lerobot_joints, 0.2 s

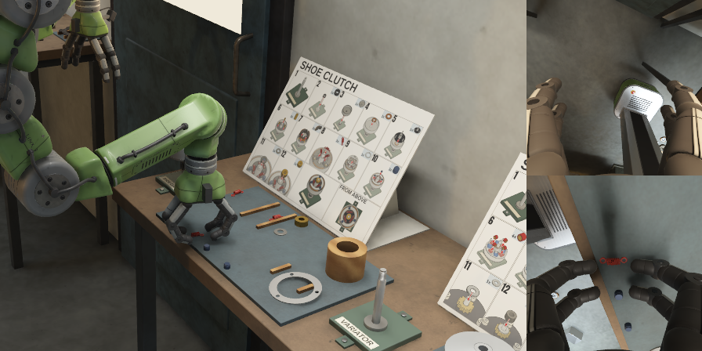R joints -1 -21 31 96 129 136 143, 387 -190 15, -1 0 -100, 97 -23 -1, 37, tips 19 -26 131, 18 26 130, -18 26 131, -18 -26 130. L joints 34 -11 78 46 61 -149 137, 442 438 168, 0 0 -100, 34 -94 0, 126, tips 18 74 147, 18 -74 147, -18 -74 147, -18 74 147. Torso joints 795. Base. Camera -272 -1279 762, 54 73 -43, 82 -57 5
{"right_j1.pos": -1.0, "right_j2.pos": -21.1, "right_j3.pos": 31.1, "right_j4.pos": 96.4, "right_j5.pos": 129.2, "right_j6.pos": 136.1, "right_j7.pos": 143.4, "right_grip.pos": 29, "right_thumb_x.pos": 18.7, "right_thumb_y.pos": -26.4, "right_thumb_z.pos": 130.7, "right_index_x.pos": 18.4, "right_index_y.pos": 26.1, "right_index_z.pos": 130.3, "right_middle_x.pos": -18.4, "right_middle_y.pos": 25.6, "right_middle_z.pos": 130.5, "right_ring_x.pos": -18.4, "right_ring_y.pos": -25.7, "right_ring_z.pos": 130.4, "left_j1.pos": 33.5, "left_j2.pos": -10.7, "left_j3.pos": 77.9, "left_j4.pos": 46.0, "left_j5.pos": 60.7, "left_j6.pos": -149.0, "left_j7.pos": 137.1, "left_grip.pos": 100, "left_thumb_x.pos": 18.4, "left_thumb_y.pos": 74.0, "left_thumb_z.pos": 146.6, "left_index_x.pos": 18.4, "left_index_y.pos": -74.1, "left_index_z.pos": 146.5, "left_middle_x.pos": -18.4, "left_middle_y.pos": -74.1, "left_middle_z.pos": 146.5, "left_ring_x.pos": -18.4, "left_ring_y.pos": 74.1, "left_ring_z.pos": 146.5, "t1.pos": 794.6, "forward.pos": 0.0, "left.pos": 0.0, "turn_left.pos": 0.0}

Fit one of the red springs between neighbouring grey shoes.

{"right_j1.pos": -1.1, "right_j2.pos": -20.8, "right_j3.pos": 29.8, "right_j4.pos": 96.6, "right_j5.pos": 130.5, "right_j6.pos": 134.0, "right_j7.pos": 144.6, "right_grip.pos": 30, "right_thumb_x.pos": 18.7, "right_thumb_y.pos": -26.6, "right_thumb_z.pos": 130.2, "right_index_x.pos": 18.4, "right_index_y.pos": 26.4, "right_index_z.pos": 130.4, "right_middle_x.pos": -18.4, "right_middle_y.pos": 25.9, "right_middle_z.pos": 130.6, "right_ring_x.pos": -18.4, "right_ring_y.pos": -26.0, "right_ring_z.pos": 130.5, "left_j1.pos": 33.5, "left_j2.pos": -10.7, "left_j3.pos": 77.9, "left_j4.pos": 46.0, "left_j5.pos": 60.7, "left_j6.pos": -149.0, "left_j7.pos": 137.1, "left_grip.pos": 100, "left_thumb_x.pos": 18.4, "left_thumb_y.pos": 74.0, "left_thumb_z.pos": 146.6, "left_index_x.pos": 18.4, "left_index_y.pos": -74.1, "left_index_z.pos": 146.5, "left_middle_x.pos": -18.4, "left_middle_y.pos": -74.1, "left_middle_z.pos": 146.5, "left_ring_x.pos": -18.4, "left_ring_y.pos": 74.1, "left_ring_z.pos": 146.5, "t1.pos": 794.6, "forward.pos": 0.0, "left.pos": 0.0, "turn_left.pos": 0.0}
